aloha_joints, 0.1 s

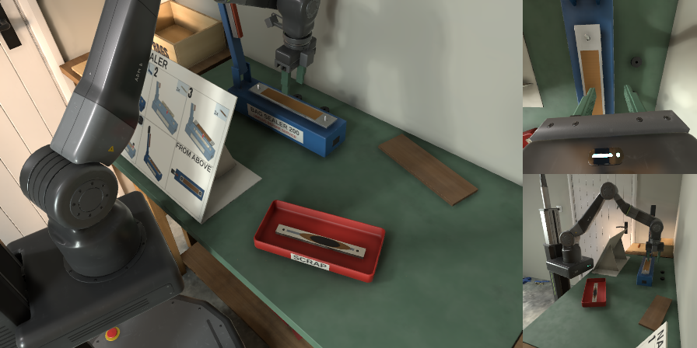R joints -24 52 63 7 65 -90, 635 208 115, -5 10 -99, 93 36 -1, 52. Torso joints 482. Base. Camera 144 -604 736, 29 64 -71, 87 -48 -7
[-0.413, 0.910, 1.105, 0.120, 1.131, -1.576, 0.47, 0.482, 0.000, 0.000, 0.000]

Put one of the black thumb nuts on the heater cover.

[-0.405, 1.018, 0.927, 0.227, 1.221, -1.666, 0.40, 0.482, 0.000, 0.000, 0.000]
